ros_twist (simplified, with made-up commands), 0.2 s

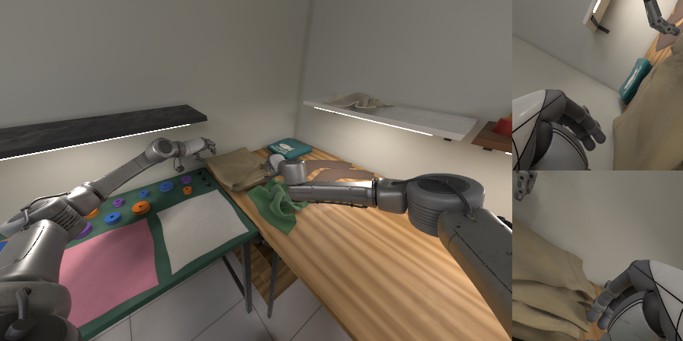R 794 132 57, 41 22 -88, 77 42 47, 20, tips 16 32 134, 25 68 135, 6 69 136, -11 70 131. L 787 439 106, 64 4 -77, -63 60 -49, 45, tips 13 -20 134, 25 -81 135, 7 -81 136, -11 -82 131. Base. Head 15 33. Camera 142 26 499, 81 22 -55, 26 -97 0

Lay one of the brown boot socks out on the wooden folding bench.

right_twist: {linear: {x: -0.020, y: -0.038, z: 0.013}, angular: {x: 0.00, y: 0.00, z: 0.00}}
right_gripper: {position: 0.020}
right_thumb: {thumb_x: 0.000, thumb_y: 0.000, thumb_z: 0.000}
right_index: {index_x: 0.000, index_y: 0.000, index_z: 0.000}
right_middle: {middle_x: 0.000, middle_y: 0.000, middle_z: 0.000}
right_ring: {ring_x: 0.000, ring_y: 0.000, ring_z: 0.000}
left_twist: {linear: {x: 0.000, y: 0.000, z: 0.000}, angular: {x: 0.00, y: 0.00, z: 0.00}}
left_gripper: {position: 0.045}
left_thumb: {thumb_x: 0.000, thumb_y: 0.000, thumb_z: 0.000}
left_index: {index_x: 0.000, index_y: 0.000, index_z: 0.000}
left_middle: {middle_x: 0.000, middle_y: 0.000, middle_z: 0.000}
left_ring: {ring_x: 0.000, ring_y: 0.000, ring_z: 0.000}
cmd_vel: {linear: {x: 0.000, y: 0.000}, angular: {z: 0.00}}
head: {pan: 0.00, tilt: 0.00}
